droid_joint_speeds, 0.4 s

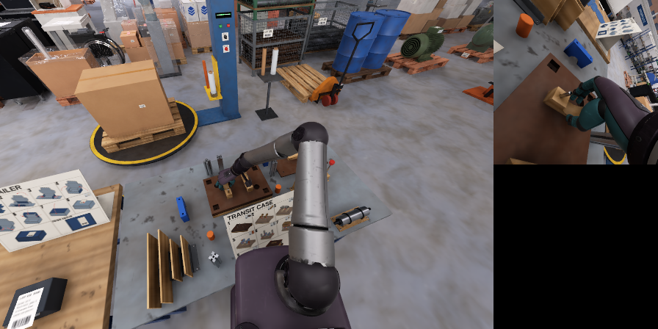R joints 10 69 34 86 15 29 -120, 531 234 892, 17 6 -98, -28 96 1, 32, tips 15 22 124, 24 68 126, 6 69 125, -10 43 56, -22 42 51. Torso joints 820. Base. Camera 20 150 1700, 63 -4 -77, -6 -100 0

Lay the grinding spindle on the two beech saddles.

[0.35, -0.56, 0.07, 0.45, 0.21, 0.06, 0.11, 0.23, 0.000, -0.043, 0.000, 0.000, 0.050, -0.001, 0.000, 0.049, 0.000, 0.001, -0.003, 0.015, -0.001, -0.004, 0.015, 0.002, 0.000, 0.000, 0.000]
